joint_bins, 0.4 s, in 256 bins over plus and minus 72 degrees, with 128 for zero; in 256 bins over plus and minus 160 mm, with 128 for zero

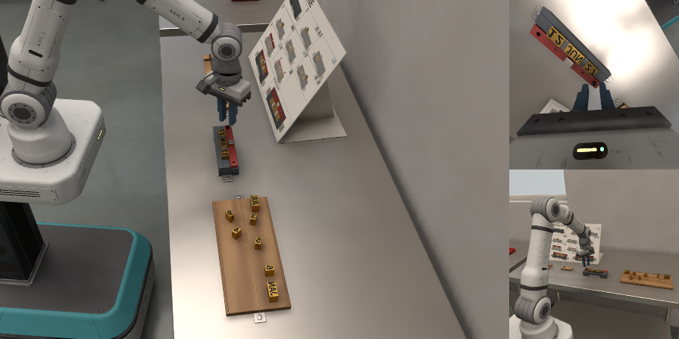R joints -5 20 107 0 52 -56, 549 46 67, 0 0 -100, -88 48 0, 20. Torso joints 406. Base. Camera 663 -1051 955, -3 72 -70, 100 6 3

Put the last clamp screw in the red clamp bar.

123 127 127 128 130 102 46 128 128 128 128
